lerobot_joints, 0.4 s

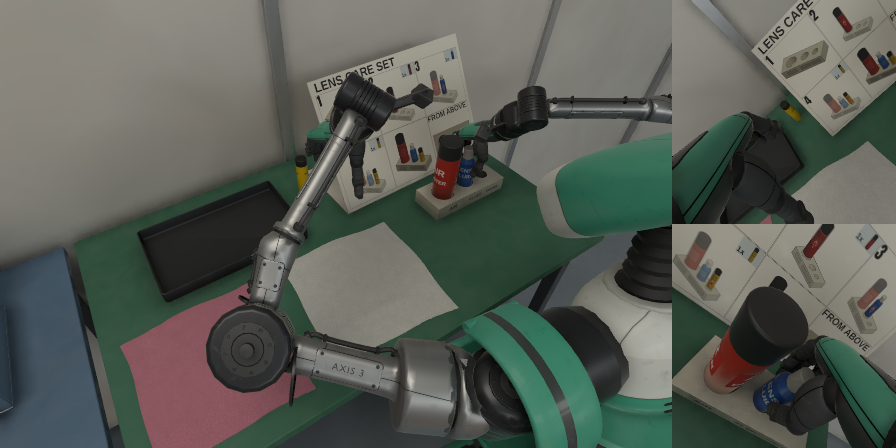R joints 128 47 -100 111 73 -70 60, 582 -104 77, 0 0 -100, 99 15 0, 28, tips 16 24 124, 21 68 125, 4 67 125, -12 62 122, -28 64 109. L joints 122 62 -66 114 82 -97 49, 521 227 221, 0 0 -100, -100 0 0, 96, tips 15 12 123, 21 -106 124, 4 -106 125, -13 -107 122, -28 -104 102. Torso joints 113. Base. Camera -33 470 707, 65 -26 -71, -40 -92 -3
{"right_j1.pos": 128.4, "right_j2.pos": 47.0, "right_j3.pos": -99.5, "right_j4.pos": 111.3, "right_j5.pos": 73.2, "right_j6.pos": -69.5, "right_j7.pos": 60.2, "right_grip.pos": 30, "right_thumb_x.pos": 15.6, "right_thumb_y.pos": 23.9, "right_thumb_z.pos": 124.2, "right_index_x.pos": 21.4, "right_index_y.pos": 67.8, "right_index_z.pos": 125.3, "right_middle_x.pos": 4.3, "right_middle_y.pos": 66.7, "right_middle_z.pos": 124.8, "right_ring_x.pos": -12.2, "right_ring_y.pos": 61.6, "right_ring_z.pos": 121.8, "right_little_x.pos": -27.8, "right_little_y.pos": 63.7, "right_little_z.pos": 109.2, "left_j1.pos": 122.5, "left_j2.pos": 62.3, "left_j3.pos": -66.1, "left_j4.pos": 113.6, "left_j5.pos": 82.0, "left_j6.pos": -97.4, "left_j7.pos": 48.6, "left_grip.pos": 100, "left_thumb_x.pos": 15.1, "left_thumb_y.pos": 12.0, "left_thumb_z.pos": 123.1, "left_index_x.pos": 21.1, "left_index_y.pos": -105.7, "left_index_z.pos": 124.2, "left_middle_x.pos": 4.0, "left_middle_y.pos": -106.2, "left_middle_z.pos": 125.3, "left_ring_x.pos": -12.5, "left_ring_y.pos": -106.9, "left_ring_z.pos": 121.5, "left_little_x.pos": -28.1, "left_little_y.pos": -104.4, "left_little_z.pos": 102.2, "t1.pos": 113.4, "forward.pos": 0.0, "left.pos": 0.0, "turn_left.pos": 0.0}

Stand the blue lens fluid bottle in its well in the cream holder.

{"right_j1.pos": 128.4, "right_j2.pos": 47.0, "right_j3.pos": -99.6, "right_j4.pos": 111.2, "right_j5.pos": 73.2, "right_j6.pos": -69.5, "right_j7.pos": 60.2, "right_grip.pos": 35, "right_thumb_x.pos": 15.4, "right_thumb_y.pos": 20.9, "right_thumb_z.pos": 124.5, "right_index_x.pos": 21.5, "right_index_y.pos": 71.5, "right_index_z.pos": 125.5, "right_middle_x.pos": 4.2, "right_middle_y.pos": 70.1, "right_middle_z.pos": 125.0, "right_ring_x.pos": -12.2, "right_ring_y.pos": 64.7, "right_ring_z.pos": 121.8, "right_little_x.pos": -27.8, "right_little_y.pos": 66.8, "right_little_z.pos": 109.1, "left_j1.pos": 122.5, "left_j2.pos": 62.3, "left_j3.pos": -66.1, "left_j4.pos": 113.5, "left_j5.pos": 82.0, "left_j6.pos": -97.4, "left_j7.pos": 48.6, "left_grip.pos": 100, "left_thumb_x.pos": 15.1, "left_thumb_y.pos": 12.0, "left_thumb_z.pos": 123.1, "left_index_x.pos": 21.1, "left_index_y.pos": -105.7, "left_index_z.pos": 124.2, "left_middle_x.pos": 4.0, "left_middle_y.pos": -106.2, "left_middle_z.pos": 125.3, "left_ring_x.pos": -12.5, "left_ring_y.pos": -106.9, "left_ring_z.pos": 121.5, "left_little_x.pos": -28.1, "left_little_y.pos": -104.4, "left_little_z.pos": 102.2, "t1.pos": 113.2, "forward.pos": 0.0, "left.pos": -0.1, "turn_left.pos": 0.0}
